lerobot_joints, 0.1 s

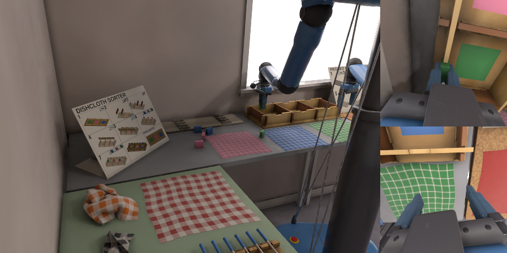R joints -8 7 106 0 -112 -22, 465 -164 112, 0 0 -100, 50 -86 0, 93. L joints 8 21 78 0 -99 -77, 560 282 69, 1 0 -100, -94 -35 0, 15. Torso joints 741. Base. Camera -1168 651 629, 92 4 -38, 4 -100 0
{"right_j1.pos": -7.7, "right_j2.pos": 6.7, "right_j3.pos": 105.6, "right_j4.pos": 0.1, "right_j5.pos": -112.0, "right_j6.pos": -22.5, "right_grip.pos": 98, "left_j1.pos": 8.0, "left_j2.pos": 20.9, "left_j3.pos": 78.2, "left_j4.pos": 0.2, "left_j5.pos": -98.8, "left_j6.pos": -77.4, "left_grip.pos": 16, "t1.pos": 741.0, "forward.pos": 0.0, "left.pos": 0.0, "turn_left.pos": 0.0}

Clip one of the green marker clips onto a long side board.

{"right_j1.pos": -7.7, "right_j2.pos": 6.7, "right_j3.pos": 105.6, "right_j4.pos": 0.1, "right_j5.pos": -112.0, "right_j6.pos": -22.5, "right_grip.pos": 98, "left_j1.pos": 8.0, "left_j2.pos": 20.7, "left_j3.pos": 77.8, "left_j4.pos": 0.2, "left_j5.pos": -98.2, "left_j6.pos": -77.4, "left_grip.pos": 0, "t1.pos": 741.0, "forward.pos": 0.0, "left.pos": 0.0, "turn_left.pos": 0.0}
